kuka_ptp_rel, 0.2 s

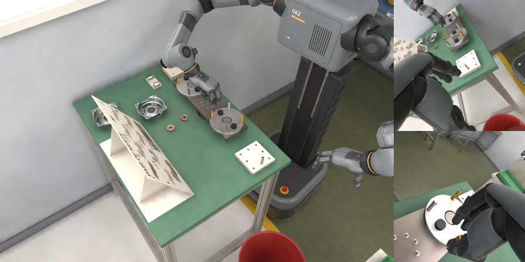R joints 34 69 -45 96 -65 75 92, 445 -182 140, -2 6 -100, -30 95 6, 23, tips 17 27 123, 25 67 125, 6 67 124, -13 40 67. L joints 7 78 7 106 118 -93 -67, 449 380 242, 0 0 -100, 0 100 0, 96, tips 17 13 122, 29 -106 123, 6 -107 125, -18 -107 121. Torso joints 739. Base. Camera 1109 502 1124, -41 -47 -78, -74 68 -3

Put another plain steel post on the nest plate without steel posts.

R: PTP_REL {A1 3.27, A2 -6.34, A3 -2.42, A4 -0.15, A5 -4.47, A6 -1.94, A7 5.88}
L: PTP_REL {A1 0.17, A2 -0.06, A3 -0.20, A4 -0.07, A5 -0.08, A6 0.01, A7 0.01}
